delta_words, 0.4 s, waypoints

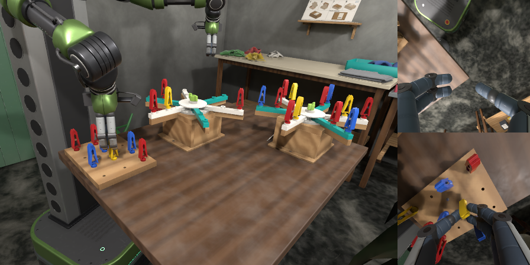R -216 301 565, 0 100 0, 26 0 -97, 6, tips 0 -11 146, 12 14 147, -12 11 146. L 57 148 1130, 0 100 0, -1 0 100, 37, tips 0 28 130, 12 -27 131, -12 -26 131. Base. Camera 354, 2 42 91, 100 -5 0

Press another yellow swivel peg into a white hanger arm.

R right 8 up 67 away 4 cw 2 close 2t500499499i500500500m500493500 L right 0 open 1t500500500i500500500m500500500 B500500500
